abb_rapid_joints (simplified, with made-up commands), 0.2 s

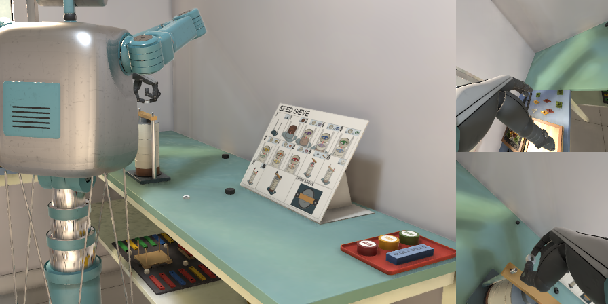R joints 115 10 -108 111 80 -100 143, 436 -66 1025, 0 0 -100, 70 -71 0, 7, tips 18 31 106, 18 61 108, 6 45 63. L joints 119 94 -95 127 79 -74 35, 410 400 1099, 0 0 -100, -100 0 0, 96, tips 15 12 123, 24 -106 124, 7 -106 125. Torso joints 320. Base. Camera -1366 -904 1273, 94 27 -21, 28 -96 0
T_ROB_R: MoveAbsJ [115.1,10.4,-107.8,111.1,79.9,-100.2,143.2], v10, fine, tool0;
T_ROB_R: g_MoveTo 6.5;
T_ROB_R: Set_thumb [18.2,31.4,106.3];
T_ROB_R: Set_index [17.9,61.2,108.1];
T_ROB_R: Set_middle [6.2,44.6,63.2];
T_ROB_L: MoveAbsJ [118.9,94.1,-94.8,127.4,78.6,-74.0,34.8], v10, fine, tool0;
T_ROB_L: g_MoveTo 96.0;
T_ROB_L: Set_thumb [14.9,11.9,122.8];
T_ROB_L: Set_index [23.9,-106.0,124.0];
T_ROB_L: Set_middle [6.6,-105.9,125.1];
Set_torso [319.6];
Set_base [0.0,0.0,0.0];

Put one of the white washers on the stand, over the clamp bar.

T_ROB_R: MoveAbsJ [115.2,6.8,-106.6,109.4,81.7,-101.0,144.8], v150, fine, tool0;
T_ROB_R: g_MoveTo 3.0;
T_ROB_R: Set_thumb [17.2,32.4,105.3];
T_ROB_R: Set_index [18.5,56.1,105.8];
T_ROB_R: Set_middle [6.2,44.7,63.2];
T_ROB_L: MoveAbsJ [119.1,94.2,-94.6,127.6,78.8,-74.2,34.8], v10, fine, tool0;
T_ROB_L: Set_index [23.8,-106.0,124.0];
T_ROB_L: Set_middle [6.7,-106.0,125.1];
Set_torso [318.5];
Set_base [0.1,0.1,0.0];
